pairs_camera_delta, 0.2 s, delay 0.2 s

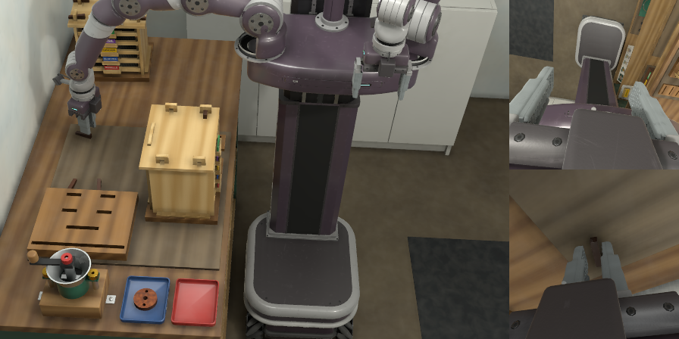R -479 -125 2033, -7 67 74, -36 67 -64, 20. L 284 -180 1628, -3 69 72, -100 -5 0, 94. Base. Camera 1457, 3 -69 -72

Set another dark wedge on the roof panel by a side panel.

R: position x=-1 y=+6 z=+6 rotation rx=-0.1 ry=-0.5 rz=+0.5 | L: position x=+1 y=+0 z=+0 | base forward=+0 left=+0 turn_left=+0.0
